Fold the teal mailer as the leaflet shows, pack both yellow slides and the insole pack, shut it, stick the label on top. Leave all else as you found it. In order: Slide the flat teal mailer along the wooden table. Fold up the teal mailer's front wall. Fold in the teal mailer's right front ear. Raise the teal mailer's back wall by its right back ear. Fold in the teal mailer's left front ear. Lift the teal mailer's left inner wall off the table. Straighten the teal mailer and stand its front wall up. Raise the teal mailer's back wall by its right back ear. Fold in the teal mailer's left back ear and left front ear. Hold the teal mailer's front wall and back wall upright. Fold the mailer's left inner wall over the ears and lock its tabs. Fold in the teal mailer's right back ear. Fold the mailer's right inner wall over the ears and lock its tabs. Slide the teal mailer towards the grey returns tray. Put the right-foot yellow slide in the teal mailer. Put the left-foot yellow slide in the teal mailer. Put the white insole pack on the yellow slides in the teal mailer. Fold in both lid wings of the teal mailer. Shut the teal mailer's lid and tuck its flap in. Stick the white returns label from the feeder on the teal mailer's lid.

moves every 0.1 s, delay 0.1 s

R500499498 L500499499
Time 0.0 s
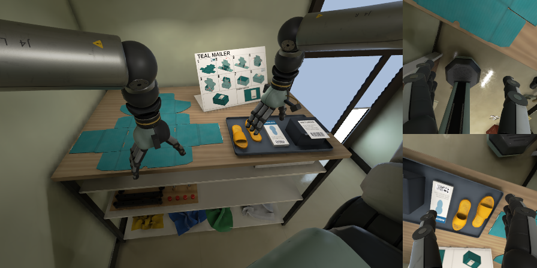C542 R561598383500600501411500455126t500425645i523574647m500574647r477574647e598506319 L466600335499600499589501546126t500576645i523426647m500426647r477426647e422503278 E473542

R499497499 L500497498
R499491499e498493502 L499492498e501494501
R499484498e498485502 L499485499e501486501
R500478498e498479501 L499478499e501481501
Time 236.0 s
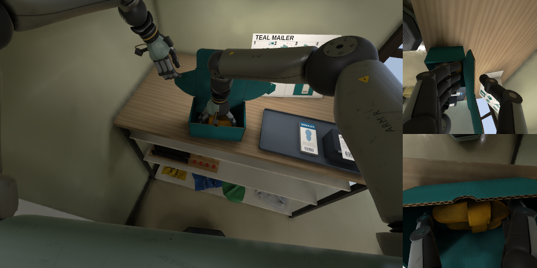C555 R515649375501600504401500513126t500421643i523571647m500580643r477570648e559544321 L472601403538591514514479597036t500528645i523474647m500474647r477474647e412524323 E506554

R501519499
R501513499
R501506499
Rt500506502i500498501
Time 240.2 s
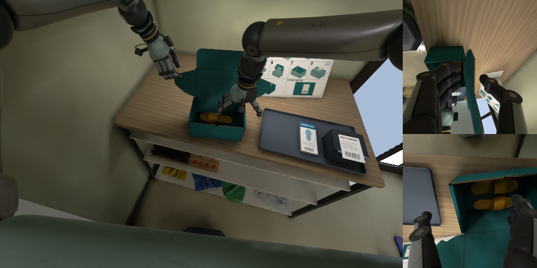C555 R538626373501600509401500516126t500418641i523580644m500579644r477580643e584528314 L472601403538591514514479597036t500528645i523474647m500474647r477474647e412524323 E506554

R551500492499502500500t500507502i500489501m500489501r500489502
R548502493498502500500i500490501m500490501r500491501
R542504494498502500500t500503500i500490500m500490500r500491500
R540506494499502500500t500505500i500490500m500490500r500490500
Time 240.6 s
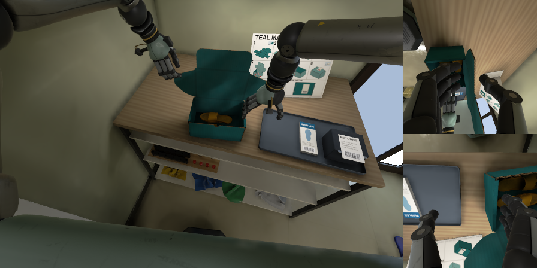C555 R561627371501600507402500519120t500428645i523566647m500566647r477567647e599527308 L472601403538591514514479597036t500528645i523474647m500474647r477474647e412524323 E506554

R540506494499502500500t500508500i500490500m500490500r500489500
R539506494499502500500t500510500i500495500m500496500r500495500
R539506494499502500500t500511500i500496500m500496500r500495500e517512491
R540506494499503500500t500510500
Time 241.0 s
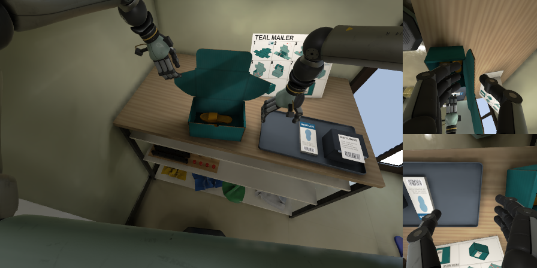C555 R578629368501600505402500522102t500435645i523555647m500555647r477555647e608529302 L472601403538591514514479597036t500528645i523474647m500474647r477474647e411524323 E506554

R540506494499503500500t500501500i500497500r500497500
R540506494499502500500t500508501i500493500m500493500r500493500
R538506494499502500500t500500499i500499500m500499500r500499500
R538506495499502500500t500504499i500501500m500501500r500501500
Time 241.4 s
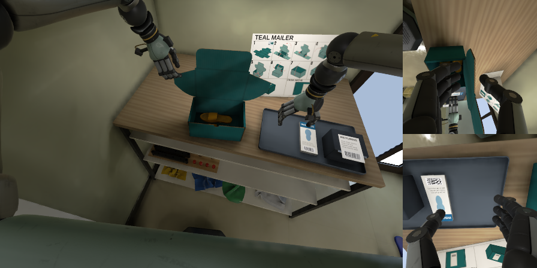C555 R595633366501600503403500525093t500442646i523552647m500552647r477552647e615533297 L472601403538591514514479597036t500528645i523474647m500474647r477474647e411524323 E506554

R539506495499502500500t500501499m500503500e507512496
R539506494499502500500
R537506494499502500500
R523502496
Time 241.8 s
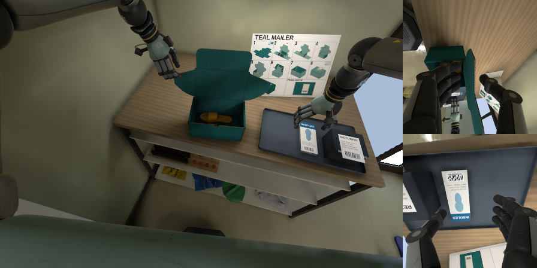C555 R612636365500600501404500528090t500445645i523552647m500553647r477552647e620536294 L472601403538591514514479597036t500528645i523474647m500474647r477474647e411524323 E506554

R507500498
hold
hold
hold
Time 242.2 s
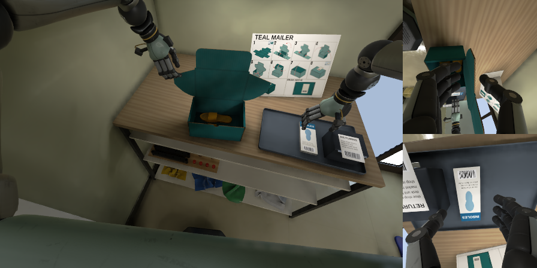C555 R619637364500600501404500529090t500445645i523552647m500553647r477553647e621537293 L472601403538591514514479597036t500528645i523474647m500474647r477474647e411524323 E506554

hold
R498499498
hold
hold
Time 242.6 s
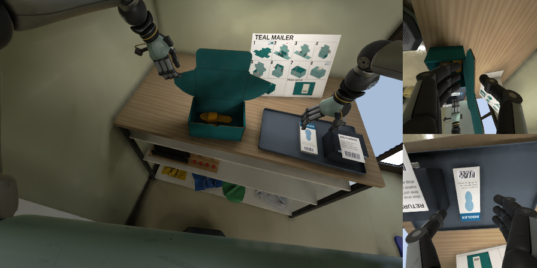C555 R618637364500600501404500529090t500445645i523552647m500553647r477553647e621537293 L472601403538591514514479597036t500528645i523474647m500474647r477474647e411524323 E506554

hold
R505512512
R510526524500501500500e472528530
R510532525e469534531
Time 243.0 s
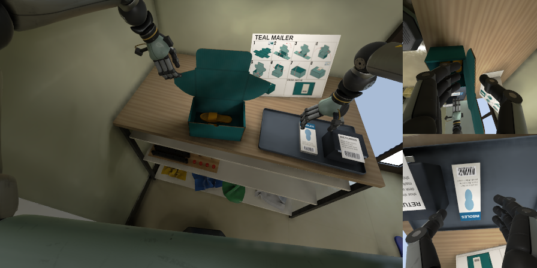C555 R620640368500600501404500529090t500445645i523552647m500553647r477553647e619539296 L472600403538591514514479597036t500528645i523474647m500474647r477474647e411524324 E506554

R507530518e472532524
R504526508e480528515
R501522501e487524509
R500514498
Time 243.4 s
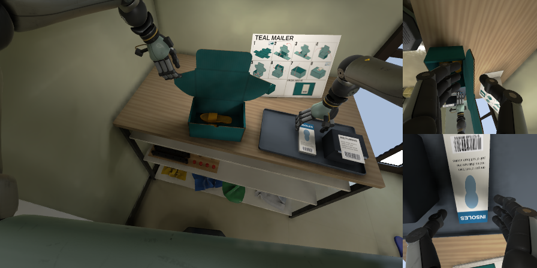C555 R622654374500600500405500530089t500446645i523552647m500553647r477553647e609552304 L472601403538591514514479597036t500528645i523474647m500474647r477474647e411524323 E506554

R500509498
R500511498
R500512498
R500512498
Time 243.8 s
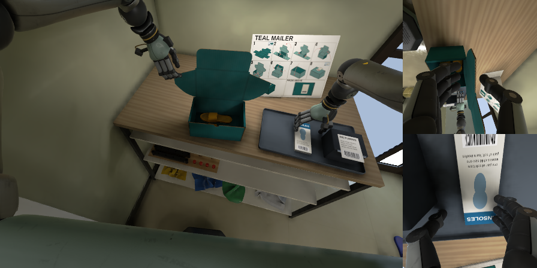C554 R623655375498600502405497530090t500446645i523553646m500553646r477553646e608555306 L472601403538591514514479597036t500528645i523474647m500474647r477474647e412525324 E506554

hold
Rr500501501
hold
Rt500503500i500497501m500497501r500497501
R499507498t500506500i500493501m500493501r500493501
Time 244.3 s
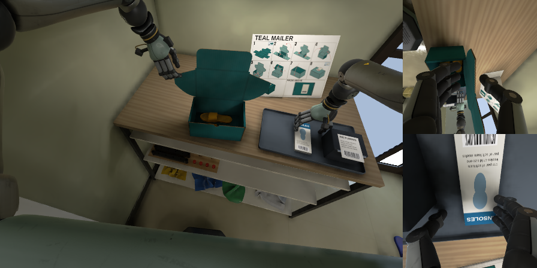C554 R623655376496600502405496530089t500446645i523553646m500553646r477553646e609555306 L472601404538591514514479597036t500528645i523474647m500474647r477474647e412525325 E506554

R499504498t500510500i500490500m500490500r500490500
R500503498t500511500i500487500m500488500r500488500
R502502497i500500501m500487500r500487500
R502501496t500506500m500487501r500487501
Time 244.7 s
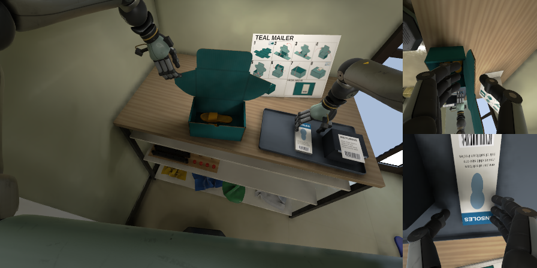C555 R622654375497600502404497529076t500453645i523547646m500547646r477547646e609555305 L472601403538591514514479597036t500528645i523474647m500474647r477474647e412524324 E506554

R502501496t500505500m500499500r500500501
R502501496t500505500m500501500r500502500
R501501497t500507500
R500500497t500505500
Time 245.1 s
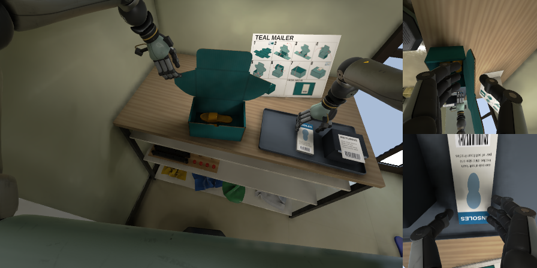C555 R622654375499600501405498530065t500459645i523549647m500543646r477542647e609554305 L472601403538591514514479597036t500528645i523474647m500474647r477474647e412524323 E506554

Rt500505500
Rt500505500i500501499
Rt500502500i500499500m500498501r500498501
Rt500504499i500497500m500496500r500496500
